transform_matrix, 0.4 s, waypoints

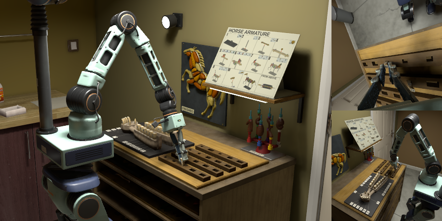R 393 -178 64, 1 -45 -89, -3 89 -45, 12. Base. Camera -711 -1538 767, 57 77 -27, 80 -60 1
matrix: -0.999 -0.030 0.014 0.393 -0.033 0.890 -0.455 -0.178 0.001 -0.455 -0.891 0.064; gripper: 0.012
base: 0.000 0.000 0.000

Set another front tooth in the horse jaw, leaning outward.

matrix: -0.999 -0.029 0.015 0.395 -0.032 0.890 -0.454 -0.167 0.000 -0.454 -0.891 0.130; gripper: 0.000
